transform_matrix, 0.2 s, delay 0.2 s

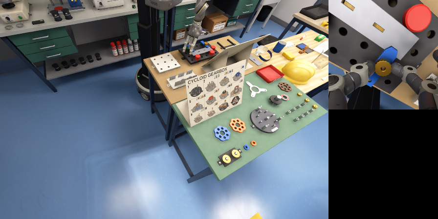R 429 -68 904, 0 0 -100, 9 -100 0, 25, tips 0 -26 175, 30 94 176, 0 23 178, -30 95 176. Base. Camera 853 -1098 1588, -29 45 -84, 81 59 4
matrix: 0.996 0.092 -0.001 0.429 0.092 -0.996 0.000 -0.068 -0.001 0.000 -1.000 0.904; gripper: 0.025; thumb: 0.000 -0.026 0.175; index: 0.030 0.094 0.176; middle: 0.000 0.023 0.178; ring: -0.030 0.095 0.176
base: 0.000 0.000 0.000

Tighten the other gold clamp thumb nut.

matrix: 0.700 -0.714 0.000 0.428 -0.714 -0.700 0.001 -0.067 -0.001 0.000 -1.000 0.904; gripper: 0.011; thumb: 0.000 -0.013 0.171; middle: 0.000 0.002 0.170
